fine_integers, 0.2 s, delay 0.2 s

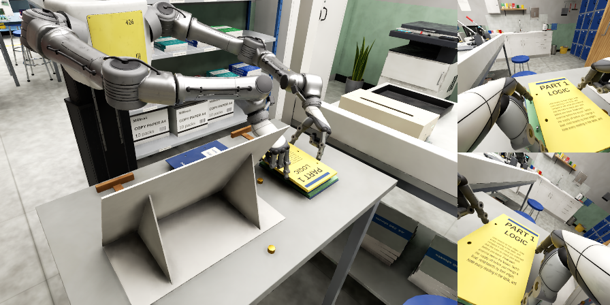R 762 37 54, 3 8 -100, 96 -30 0, 68, tips 9 -8 133, 16 105 136, 7 47 81, -11 43 72. L 798 190 56, -11 -51 -85, -98 18 2, 68, tips 9 8 133, 17 -105 136, 6 -47 81, -11 -43 71. Base. Camera 1054 -636 565, -48 69 -55, 81 59 4
76173,3692,5421,-24909,-18367,-1017,6801,910,-818,13258,1590,10483,13640,651,4724,8064,-1089,4336,7152,79836,19011,5553,17117,-20468,4633,6814,908,824,13271,1660,-10501,13594,649,-4719,8060,-1088,-4345,7148,0,0,0

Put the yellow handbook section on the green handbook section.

76924,5998,4546,-24928,-18401,-1300,6644,953,-598,13299,1997,10962,13503,629,4693,8110,-1027,4309,7133,80279,20227,4701,17101,-20523,4712,5330,908,598,13312,2056,-9874,13709,624,-4687,8106,-1027,-4319,7129,-20,2,3
